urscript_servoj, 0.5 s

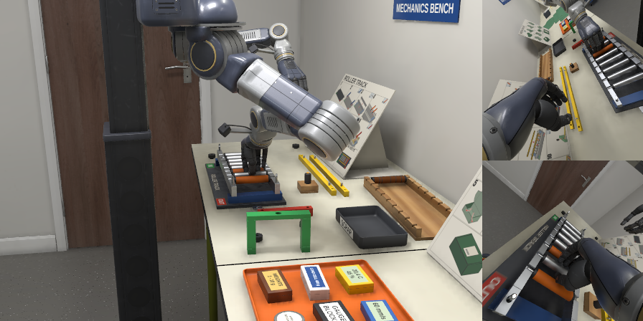R joints 45 60 -128 126 35 -36 11, 209 34 62, 2 16 -99, 2 99 16, 20, tips 15 30 124, 21 66 126, 4 65 124, -13 64 122, -28 63 110. L joints 79 83 -83 93 118 -84 -70, 401 301 203, 0 0 -100, -9 100 0, 26, tips 15 -26 125, 21 -67 126, 4 -67 125, -13 -68 122, -27 -69 109. Torso joints 612. Base. Camera -125 -1363 511, 21 94 -28, 98 -22 -2
servoj([0.7791, 1.0542, -2.2334, 2.2071, 0.6029, -0.6365, 0.2003]) # right
rq_move(201) # right
set_thumb([0.015, 0.030, 0.124]) # right
set_index([0.021, 0.066, 0.126]) # right
set_middle([0.004, 0.065, 0.124]) # right
set_ring([-0.013, 0.064, 0.122]) # right
set_little([-0.028, 0.063, 0.110]) # right
servoj([1.3732, 1.4430, -1.4552, 1.6302, 2.0593, -1.4692, -1.2299]) # left
rq_move(187) # left
set_thumb([0.015, -0.026, 0.125]) # left
set_index([0.021, -0.067, 0.126]) # left
set_middle([0.004, -0.067, 0.125]) # left
set_ring([-0.013, -0.068, 0.122]) # left
set_little([-0.027, -0.069, 0.109]) # left
set_torso([0.612])
set_base([0.000, 0.000, 0.0000])

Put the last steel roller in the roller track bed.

servoj([0.7808, 1.0531, -2.2385, 2.2038, 0.6019, -0.6333, 0.1983]) # right
rq_move(173) # right
set_thumb([0.015, 0.022, 0.125]) # right
set_middle([0.005, 0.069, 0.126]) # right
set_little([-0.027, 0.062, 0.110]) # right
